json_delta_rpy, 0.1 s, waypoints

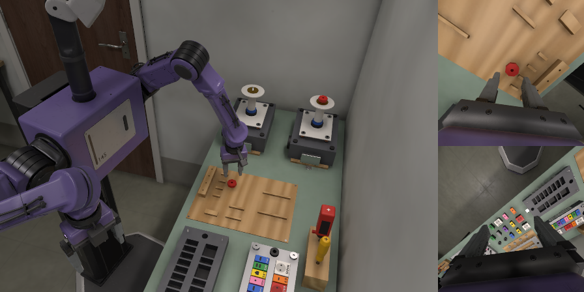R 369 -330 373, 0 0 -100, 29 96 0, 94. L 403 302 72, 0 0 -100, -79 -61 0, 47. Base. Camera 814 -606 1092, -35 66 -66, 88 47 1

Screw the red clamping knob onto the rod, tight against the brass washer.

{"right": {"position": {"x": 0.2, "y": -0.1, "z": -0.1}, "rotation": {"roll": -0.1, "pitch": 0.1, "yaw": 0.3}}, "left": {"position": {"x": 1.9, "y": -5.3, "z": -13.1}, "rotation": {"roll": 0.1, "pitch": -0.1, "yaw": 2.6}}, "base": {"forward": -0.1, "left": 0.0, "turn_left": 0.0}}
